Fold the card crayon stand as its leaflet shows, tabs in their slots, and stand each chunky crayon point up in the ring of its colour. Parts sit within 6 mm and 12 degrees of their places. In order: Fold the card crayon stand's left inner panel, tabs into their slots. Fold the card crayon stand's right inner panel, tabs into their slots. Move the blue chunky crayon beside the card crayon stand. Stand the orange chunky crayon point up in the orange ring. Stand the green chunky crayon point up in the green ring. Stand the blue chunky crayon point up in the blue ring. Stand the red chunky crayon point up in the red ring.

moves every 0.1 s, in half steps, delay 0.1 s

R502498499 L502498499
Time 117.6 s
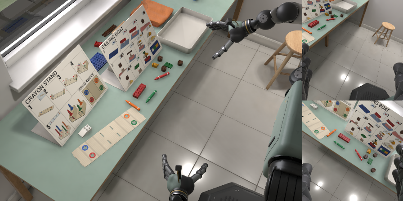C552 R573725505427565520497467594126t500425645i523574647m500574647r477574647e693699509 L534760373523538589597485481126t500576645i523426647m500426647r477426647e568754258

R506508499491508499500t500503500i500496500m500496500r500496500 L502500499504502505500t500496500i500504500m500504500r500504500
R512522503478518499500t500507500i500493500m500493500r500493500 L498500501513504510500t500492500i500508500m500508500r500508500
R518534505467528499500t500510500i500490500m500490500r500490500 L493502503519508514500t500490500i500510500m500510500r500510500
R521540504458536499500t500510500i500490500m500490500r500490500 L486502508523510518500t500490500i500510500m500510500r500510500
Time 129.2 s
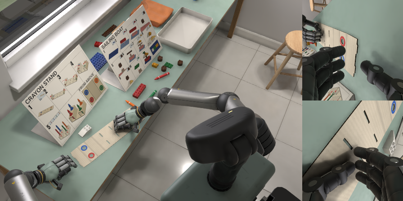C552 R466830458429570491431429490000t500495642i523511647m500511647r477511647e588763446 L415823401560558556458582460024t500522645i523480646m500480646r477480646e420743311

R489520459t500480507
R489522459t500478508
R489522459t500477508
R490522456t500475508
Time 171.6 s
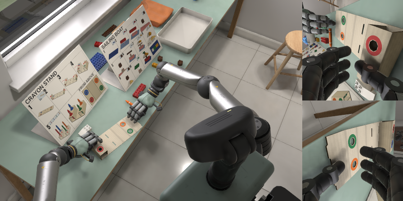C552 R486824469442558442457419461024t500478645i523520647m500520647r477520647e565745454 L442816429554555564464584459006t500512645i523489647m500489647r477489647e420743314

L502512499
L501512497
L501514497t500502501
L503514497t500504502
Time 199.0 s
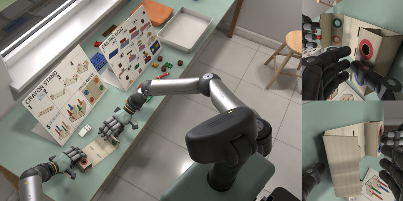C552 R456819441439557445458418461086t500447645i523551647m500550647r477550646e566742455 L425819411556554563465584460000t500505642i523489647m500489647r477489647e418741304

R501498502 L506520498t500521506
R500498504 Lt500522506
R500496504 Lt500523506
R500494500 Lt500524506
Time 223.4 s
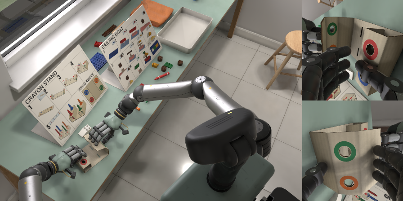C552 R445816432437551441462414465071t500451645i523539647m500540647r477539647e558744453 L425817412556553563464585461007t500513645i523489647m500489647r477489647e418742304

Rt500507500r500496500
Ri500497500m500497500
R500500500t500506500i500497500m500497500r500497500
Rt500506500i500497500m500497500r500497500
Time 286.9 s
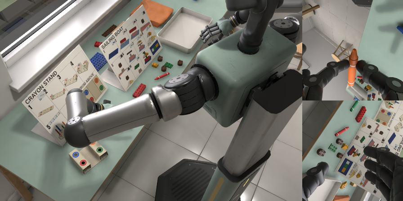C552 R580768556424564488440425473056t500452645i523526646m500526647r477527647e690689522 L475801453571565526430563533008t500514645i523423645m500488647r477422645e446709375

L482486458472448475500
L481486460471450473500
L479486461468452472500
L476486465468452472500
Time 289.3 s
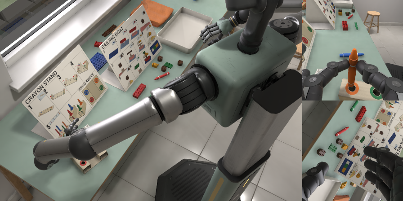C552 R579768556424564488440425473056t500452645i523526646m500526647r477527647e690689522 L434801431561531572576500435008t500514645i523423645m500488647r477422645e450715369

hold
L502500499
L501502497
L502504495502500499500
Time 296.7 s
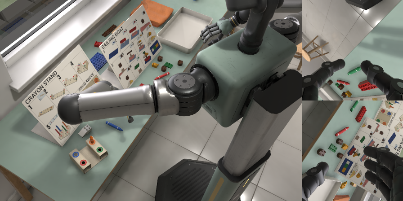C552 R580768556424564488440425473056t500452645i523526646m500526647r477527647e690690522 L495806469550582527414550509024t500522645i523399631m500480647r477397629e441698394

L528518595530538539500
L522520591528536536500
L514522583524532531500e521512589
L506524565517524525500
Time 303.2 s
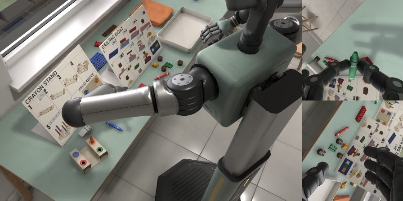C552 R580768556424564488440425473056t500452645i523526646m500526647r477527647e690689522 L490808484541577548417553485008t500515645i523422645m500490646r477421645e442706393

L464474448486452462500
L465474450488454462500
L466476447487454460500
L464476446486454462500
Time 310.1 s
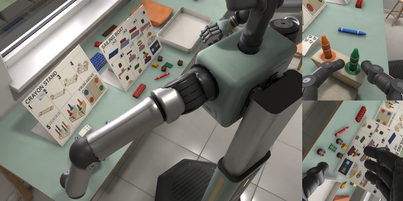C552 R579768556424564488440425473056t500452645i523526646m500526647r477527647e690689522 L444814418533546582593499463025t500522645i523397629m500480646r477398630e453709358

L488448466
L491444469
L494454476
L497476488
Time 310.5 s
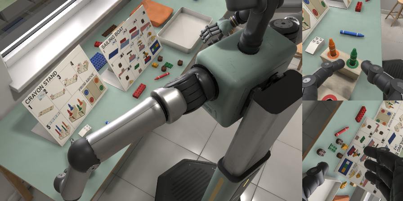C552 R579768556424564488440425473056t500452645i523526646m500526647r477527647e690689522 L442805411533546582593499463025t500522645i523397629m500480646r477398629e454699352

L501492497
hold
hold
L501488502496508511500
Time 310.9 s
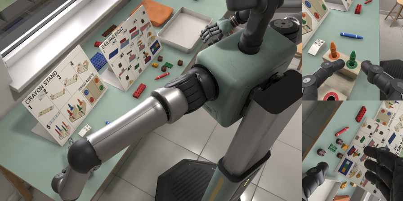C552 R579768556424564488440425473056t500452645i523526646m500526647r477527647e690689522 L441802410533546582593499463025t500522645i523397629m500480646r477398629e455697350

L502474506492516523500
Re500500500 L509464511490524533500e523434466
L516462522487530540500
L521464533485536546500
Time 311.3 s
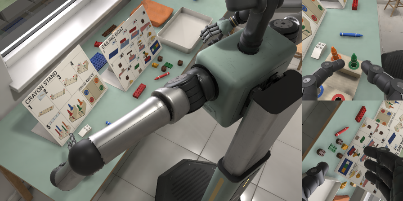C552 R579768556424564488440425473056t500452645i523526646m500526647r477527647e690689522 L441798411534554577588511453025t500522645i523397629m500480646r477398629e458687344

L526470545484540548500
L534484553482540549500
L539494560481538552500
L541504565483538551500
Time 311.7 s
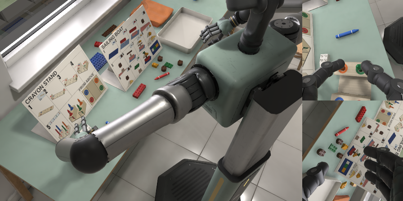C552 R580768556424564488440425473056t500452645i523526646m500526647r477527647e690689522 L447792421531574560563532429025t500522645i523397629m500480646r477398629e461678342

L543514571484538548500
L542524573485538550500
L542530573483538551500
L541536570483538551500
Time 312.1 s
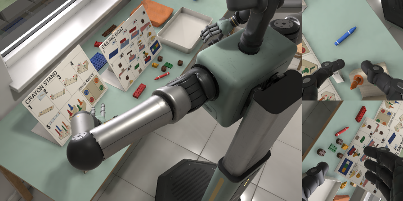C552 R580768556424564488440425473056t500452645i523526646m500526647r477527647e690689522 L456796435515589544526539412025t500522645i523397629m500480646r477398629e457683347

L539542566483538551500
L536546558485536552500
L532546549485536552500
L528544536484536548500
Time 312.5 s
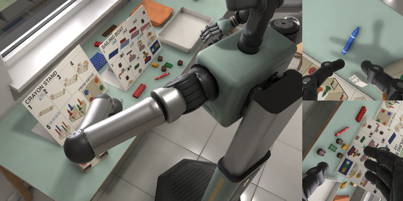C552 R580768556424564488440425473056t500452645i523526646m500526647r477527647e690689522 L463805450490594532485531406025t500522645i523397629m500480646r477398629e450703361

L520538526487532545500e501570567
L513532514488526538500
L507522506490520528500
L504514498495512518500
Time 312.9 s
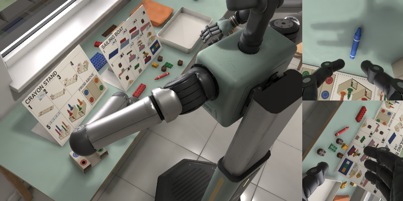C552 R580768556424564488440425473056t500452645i523526646m500526647r477527647e690689522 L467813456467590528455511411025t500522645i523397629m500480646r477398629e449718375

hold
L501502497
hold
L499500498500500500500
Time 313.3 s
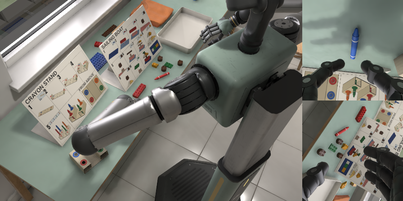C552 R580768556424564488440425473056t500452645i523526646m500526647r477527647e690689522 L468815456462588528450505414025t500522645i523397629m500480646r477398629e450721376

hold
L500502500
L498516501500502500500
L494532501
L492544501502502499500
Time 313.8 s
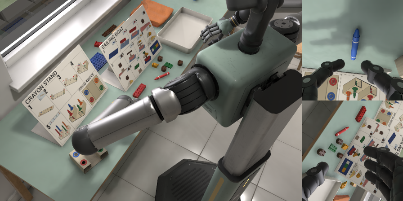C552 R580768556424564488440425473056t500452645i523526646m500526647r477527647e690689522 L467816457462588527449505414025t500522645i523397629m500480646r477398629e450721376

L496548502
L497540499501502502500
L499530498
L500516500
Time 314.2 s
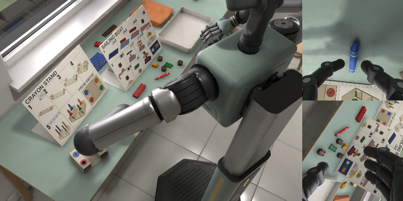C552 R580768556424564488440425473056t500452645i523526646m500526647r477527647e690689522 L466826457462588528448505414025t500522645i523397629m500480646r477398629e451724377

hold
hold
hold
L501502497
L501506497
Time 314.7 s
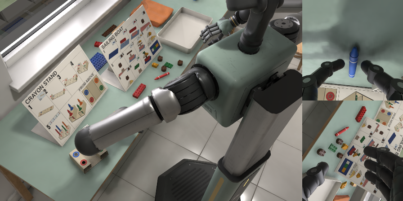C552 R580768556424564488440425473056t500452645i523526646m500526647r477527647e690689522 L466828457462588528448505415025t500522645i523397629m500480646r477398629e451725378

L501510497
L499510498
L499512498
L501498497
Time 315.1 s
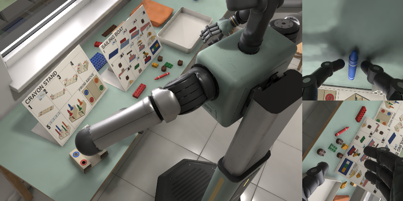C552 R580768556424564488440425473056t500452645i523526646m500526647r477527647e690689522 L466830457462588528448505415024t500522645i523397629m500480646r477398629e452726378

L502498499t500500501
hold
hold
hold
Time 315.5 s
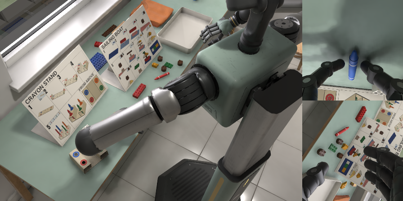C552 R580768556424564488440425473056t500452645i523526646m500526647r477527647e690689522 L466830457462588528448505415024t500522645i523397629m500480646r477398629e452726378

hold
Lt500497500m500503500
Lt500494500m500505500
hold
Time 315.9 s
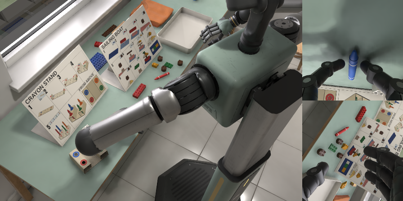C552 R580768556424564488440425473056t500452645i523526646m500526647r477527647e690689522 L466830457462588528448505415022t500521645i523397629m500481646r477398629e452726378

Lt500494500m500505500
Lt500494500m500505500
Lt500494500m500505500
Lt500494500m500505500
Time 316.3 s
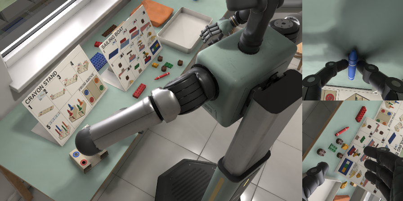C552 R580768556424564488440425473056t500452645i523526646m500526647r477527647e690689522 L466830457462588528448505415010t500514645i523397629m500486647r477398629e452726378

Lt500497498m500504498
Lt500495497i500503502m500509496r500504504
Li500506505r500506505
Lt500496499i500506505m500507498r500506505
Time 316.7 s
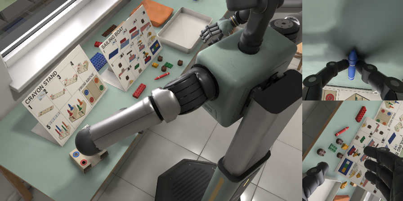C552 R580768556424564488440425473056t500452645i523526646m500526647r477527647e690689522 L466830457462588528448505415008t500513645i523400631m500488646r477399631e452726378

Li500506505m500506498r500505504
L501500497i500506504r500505504
Li500503502
L499502498i500502501r500502501
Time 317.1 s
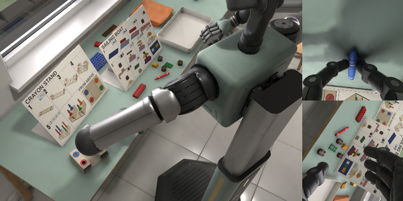C552 R580768556424564488440425473056t500452645i523526646m500526647r477527647e690689522 L466830457462588528448505415008t500513645i523407637m500488647r477406636e452726378

Li500502501r500500499
Lt500495498m500507498r500500499
L499500498i500503502m500508497r500503502
Lt500494498i500504502m500509497r500505503
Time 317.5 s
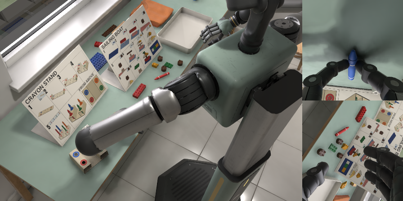C552 R580768556424564488440425473056t500452645i523526646m500526647r477527647e690689522 L466830457462588528448505415008t500513645i523409638m500488647r477407637e452726378

Li500505503r500505503
Li500505503r500506504
hold
hold
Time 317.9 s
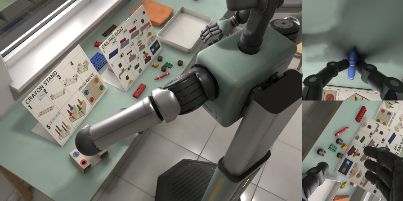C552 R580768556424564488440425473056t500452645i523526646m500526647r477527647e690689522 L466830457462588528448505415007t500513645i523414641m500488647r477413641e452726378

L501486497r500502501
L501472497i500501501
L499460498t500495498i500499500m500507497
L499458498i500499499r500498499
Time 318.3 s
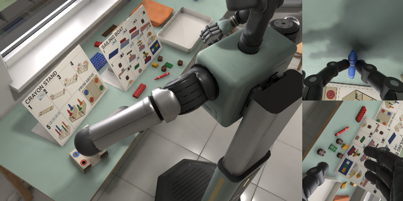C552 R580768556424564488440425473056t500452645i523526646m500526647r477527647e690689522 L466826457462588528448505415007t500513645i523416642m500488647r477416642e451724377

L500472500i500498499
L499488498
hold
hold
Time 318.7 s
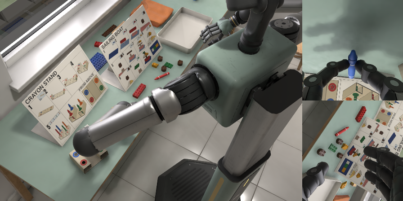C552 R580768556424564488440425473056t500452645i523526646m500526647r477527647e690689522 L466821457462588528448505415007t500513645i523413641m500488647r477414641e451722376

hold
hold
L501502497
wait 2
L502500499
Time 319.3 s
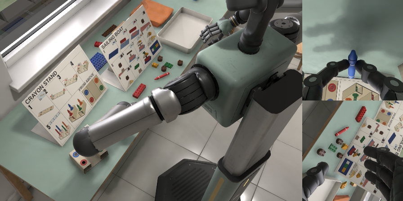C552 R580768556424564488440425473056t500452645i523526646m500526647r477527647e690689522 L466821457462588528448505415007t500513645i523413641m500488647r477414641e451722376

hold
hold
L498472496502494490500
L495444493507486480500
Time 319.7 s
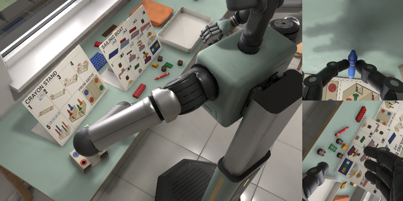C552 R580768556424564488440425473056t500452645i523526646m500526647r477527647e690689522 L466821457463588528448506414007t500513645i523413641m500488647r477414641e451723376

L486420488509478470500
L479408481508472464500t500494498i500501500m500509497
L467400469510468458500r500501500
L458402459511466456500i500502501
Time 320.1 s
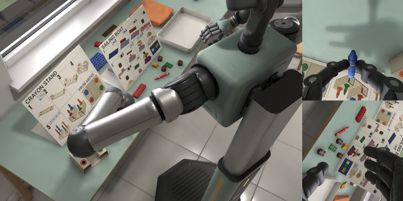C552 R580768556424564488440425473056t500452645i523526646m500526647r477527647e690689522 L463803455479593529467521408007t500512645i523414641m500488647r477414641e449712370

L448408450511466454500
L441418445513466453500m500509496
L435428441513466453500
L434440437513466453500
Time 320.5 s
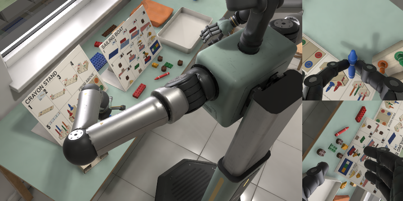C552 R580768556424564488440425473056t500452645i523526646m500526647r477527647e690689522 L452785444502594534501534406006t500512645i523416642m500488647r477416641e453690353

L431454436514466452500e535452454
L428466433515466454500
L428480435513466455500
L436496436513466455500
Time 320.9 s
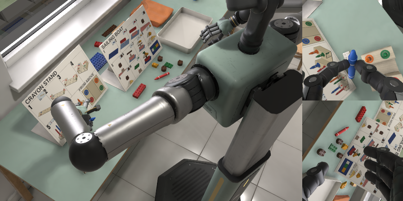C552 R580768556424564488440425473056t500452645i523526646m500526647r477527647e690689522 L437776431522586547537537415006t500512645i523416642m500488647r477415641e460678343

L440514441513466455500
L445530443511466456500
L451546452513466453500
L459558461513466455500
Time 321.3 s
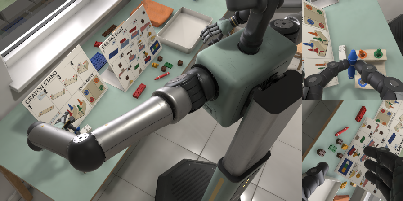C552 R580768556424564488440425473056t500452645i523526646m500526647r477527647e690689522 L424780419535571561569525432006t500512645i523416642m500488647r477415641e459681344

L473562472511472465500
L485558480508478473500
L490552487506482478500
L495550493507484480500
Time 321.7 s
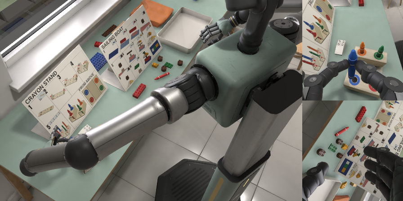C552 R579768556424564488440425473056t500452645i523526646m500526647r477527647e690689522 L418793413539556573585509448006t500512645i523416642m500488647r477415641e454692351

L501544497505486482500
L506526498
L504506498501496497500
hold
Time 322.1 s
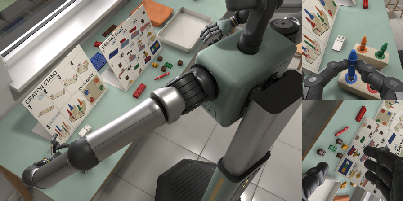C552 R579768556424564488440425473056t500452645i523526646m500526647r477527647e690689522 L418800413539550577589501454006t500512645i523416642m500488647r477415641e453704355

L502498499501498502500
hold
L502498499
hold
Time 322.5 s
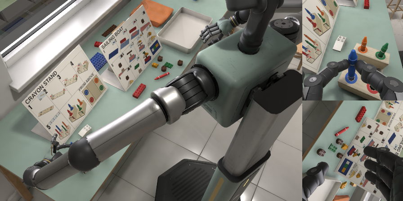C552 R579768556424564488440425473056t500452645i523526646m500526647r477527647e690689522 L418800413538550578590502455006t500512645i523416642m500488647r477415641e453704355

L503502501502500499500
L503506501504500498500
L502510499
L502510499
L502510499
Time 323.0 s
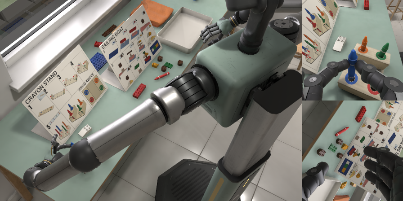C552 R579768556424564488440425473056t500452645i523526646m500526647r477527647e690689522 L418802413538549579590502455006t500512645i523416642m500488647r477415641e454707356

L502508499
L502506499
L504506498
L504506498
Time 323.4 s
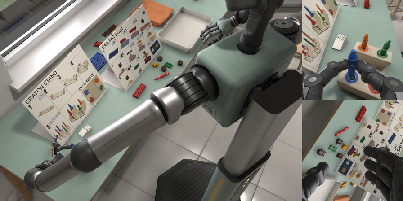C552 R579768556424564488440425473056t500452645i523526646m500526647r477527647e690689522 L418804413538548579590502455006t500512645i523416642m500488647r477415641e454709356

L502508499
L502508499
L502506499
hold
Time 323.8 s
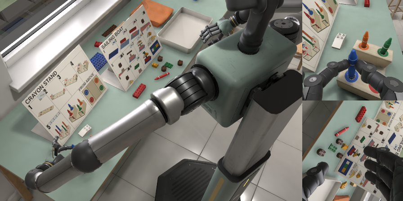C552 R579768556424564488440425473056t500452645i523526646m500526647r477527647e690689522 L418806413538548579589502455006t500512645i523416642m500488647r477415641e454711357

hold
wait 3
L502496499
hold
hold
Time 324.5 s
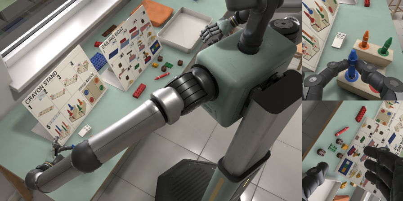C552 R579768556424564488440425473056t500452645i523526646m500526647r477527647e690689522 L418806413538549579590502455006t500512645i523416642m500488647r477415641e454711357

hold
L502516499
L502536499
L503542501
L502536499
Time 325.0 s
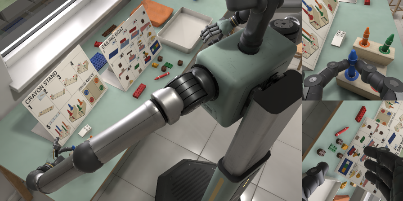C552 R580768556424564488440425473056t500452645i523526646m500526647r477527647e690689522 L418810413538548579590502455006t500512645i523416642m500488647r477415641e455715359

L502520499
hold
hold
Lt500495498m500506498
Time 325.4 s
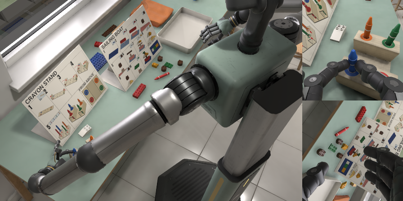C552 R579768556424564488440425473056t500452645i523526646m500526647r477527647e690689522 L418815413538548579590502455006t500512645i523416642m500488647r477415641e456721361

Lt500498499m500502499
Lt500501500m500499500
hold
Lt500501500
